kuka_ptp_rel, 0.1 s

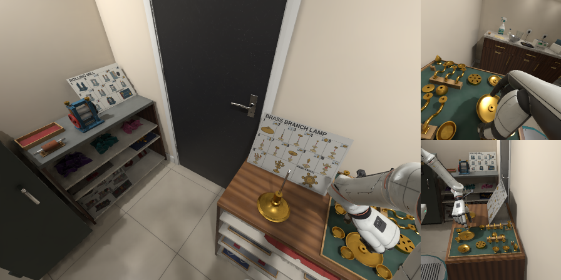R joints -2 20 124 -76 55 145, 564 -137 877, 33 -7 -94, -21 -98 0, 55, tips 21 14 177, 21 118 178, 9 62 106, -14 57 94, -30 56 85. Torso joints 517. Base. Camera 13 201 1591, 63 40 -67, 53 -85 0

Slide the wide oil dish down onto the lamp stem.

PTP_REL {A1 1.98, A2 -0.07, A3 -1.99, A4 5.63, A5 -0.09, A6 -10.12}
GRIP(70.7)
SET_thumb({thumb_x -0.2, thumb_y -5.3, thumb_z 0.7})
SET_index({index_x 0.1, index_y 5.6, index_z 0.4})
